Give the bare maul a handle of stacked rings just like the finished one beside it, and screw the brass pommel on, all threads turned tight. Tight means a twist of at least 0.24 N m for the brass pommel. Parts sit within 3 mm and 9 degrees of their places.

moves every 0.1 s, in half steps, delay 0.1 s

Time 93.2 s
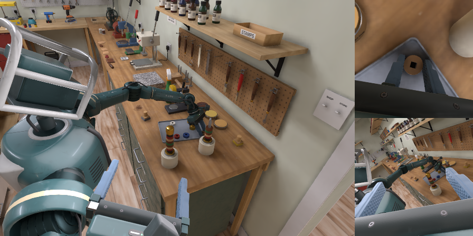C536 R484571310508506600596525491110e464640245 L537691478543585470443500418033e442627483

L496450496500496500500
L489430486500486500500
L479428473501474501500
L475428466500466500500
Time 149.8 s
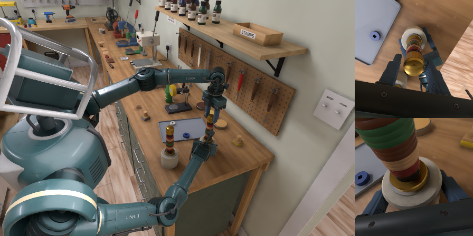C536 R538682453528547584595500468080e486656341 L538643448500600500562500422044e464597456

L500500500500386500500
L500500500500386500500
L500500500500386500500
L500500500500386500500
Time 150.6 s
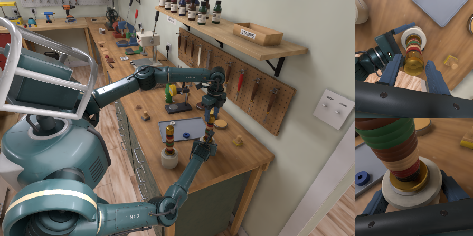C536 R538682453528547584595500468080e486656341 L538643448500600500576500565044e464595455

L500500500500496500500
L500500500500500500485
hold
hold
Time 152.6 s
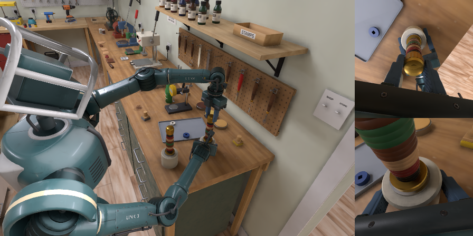C536 R538682453528547584595500468080e486656341 L539643448500600500553500415034e464597456

L500500500500614500500
L500500500500614500500
L500500500500614500500
L500500500500614500500
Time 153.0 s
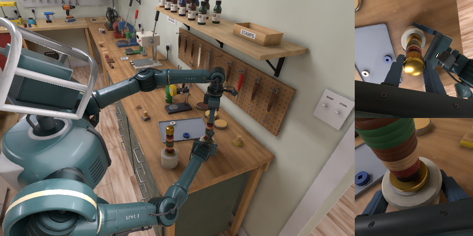C536 R538682453528547584595500468080e486656341 L539643448500600500473500404034e464598456

L500500500501616499500
L500500500501614499500
L500500500500614500500
L501500499500614500500
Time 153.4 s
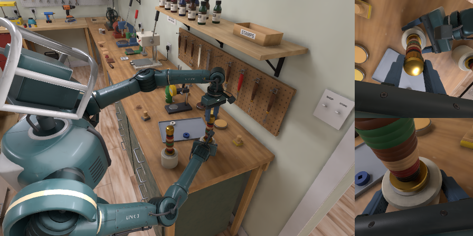C536 R538682453528547584595500468080e486656341 L538643448500600500411500455034e464599457

L501500499500616500500
L500500497500614500500
L500500497501614499500
L499500499500614500500
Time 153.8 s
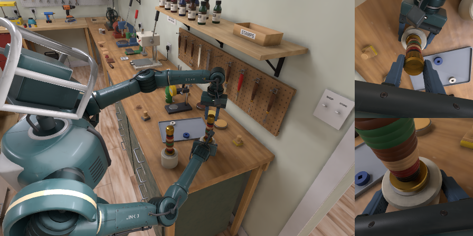C536 R538682453528547584595500468080e486656341 L539643448500600500406500535033e465599457

L500500500500614500500e497494500
L500500500500614500500
L499500499500606500500
L499500499501568501500
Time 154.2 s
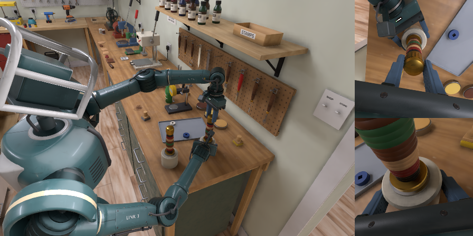C536 R539682453528547584595500468080e486656341 L539643448500600500463500593033e464599457

L499500499500526500500
hold
L500500500
hold
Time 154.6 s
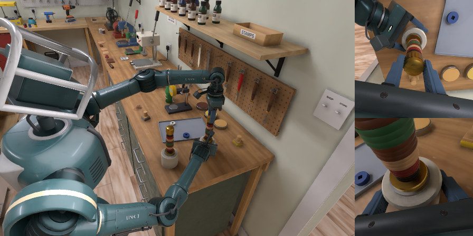C536 R538682453528547584595500468080e486657341 L538643448500600500492500600033e464599457

L500500500500500500511
hold
hold
hold
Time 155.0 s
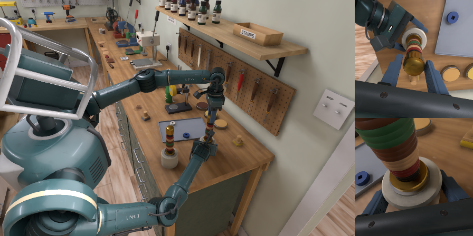C536 R538682453528547584595500468080e486656341 L538643448500600500493500600044e464599457

L500500500500492500500
L500500500500454500500
L500500500500412500500
L500500500500390500500
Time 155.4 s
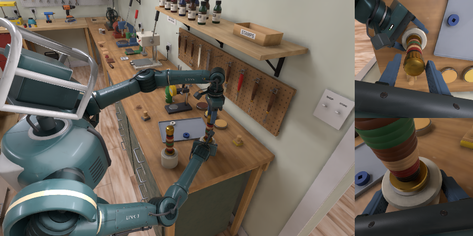C536 R538682453528547584595500468080e486656341 L538643448500600500471500596044e464599457

L500500500500386500500
L500500500500388500500
L501500499500386500500
L501500499499386499500
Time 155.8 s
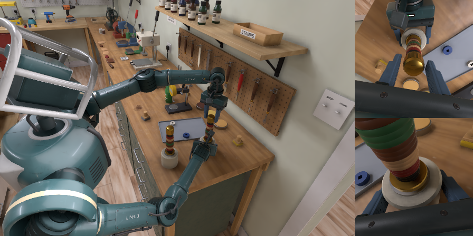C536 R538682453528547584595500468080e486656341 L538643448500600501415500553044e465599457

L500500500499386499500
L500500503500386500500
L501500501500386500500
L500500500500386500500
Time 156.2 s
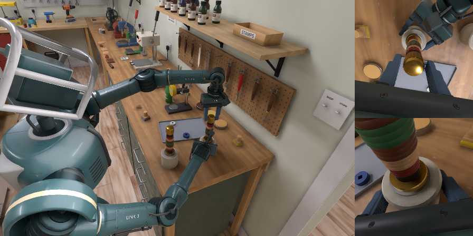C536 R538682453528547584595500468080e486656341 L539643448500600500404500473044e465598456

L500500500500386500500
L500500500500388500500
L500500500500386500500
L500500500500386500500
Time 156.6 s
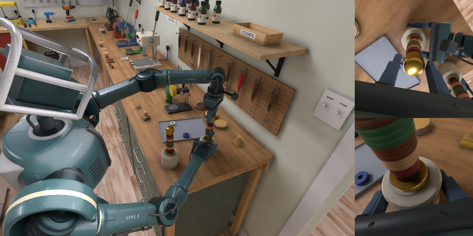C536 R538682453528547584595500468080e486656341 L539643448500600500455500411044e465598456

L500500500500386500500
L500500500500388500500e494490500
L499500501500388500500
L499500501500386500500
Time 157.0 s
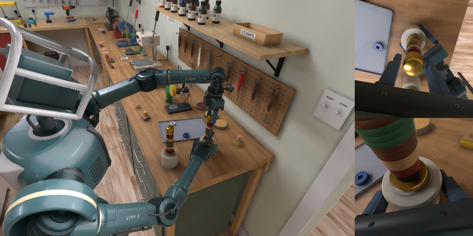C536 R538682453528547584595500468080e486656341 L539643448500600500536500407044e465597456

L500502500500384500500
L500500500500386500500
L500500500500386500500
L500500500500388500500
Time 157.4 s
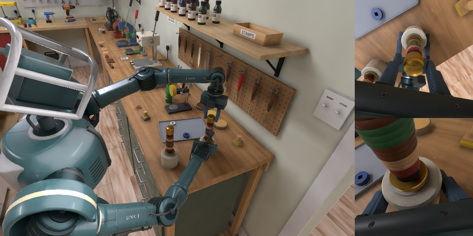C536 R538682453528547584595500468080e486656341 L538643448500600500593500463044e464596456

L500500500500388500500
L500500500500386500500
L500500500500394500500
L500500500500432500500
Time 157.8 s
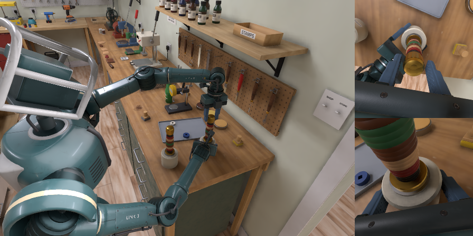C536 R538682453528547584595500468080e486656341 L538643448500600500590500543044e464595456

L499500499500474500500
hold
L500500500500500500480
hold
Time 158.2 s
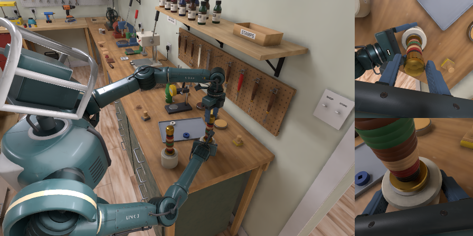C536 R538682453528547584595500468080e486656341 L538643448500600500573500568044e464595456

hold
hold
L500500500
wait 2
L500500500500544500500
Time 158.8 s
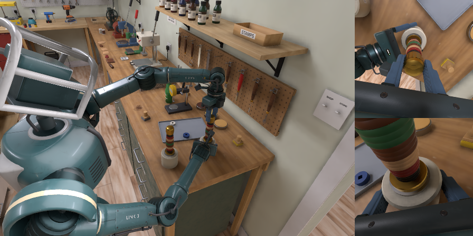C536 R538682453528547584595500468080e486656341 L538643448500600500573500568034e464595456

L500500500500588500500
L500500500500608500500
L500500500500610500500
L500500500500610500500
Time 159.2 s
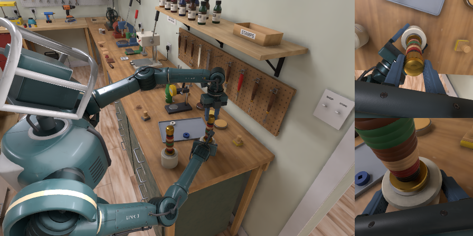C536 R538682453528547584595500468080e486656341 L538643448500600500599500515034e464596456

L500500500500610500500
L500500500500610500500
L500500500500608500500
L500500500500610500500
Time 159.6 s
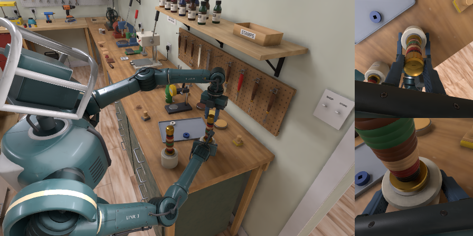C536 R538682453528547584595500468080e486656341 L539643448500600500573500432034e464597456

L500500500500610500500
L500500500500610500500
L500500500500608500500
L500500500500610500500
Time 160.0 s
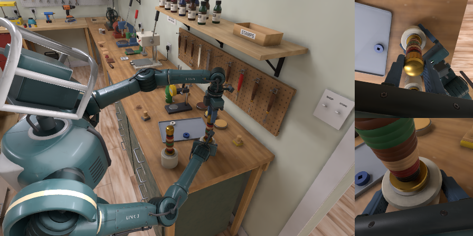C536 R538682453528547584595500468080e486656341 L539643448500600500512500401034e465598456

L500500500500610500500
L500500500500610500500
L500500500500608500500
L500500500500610500500
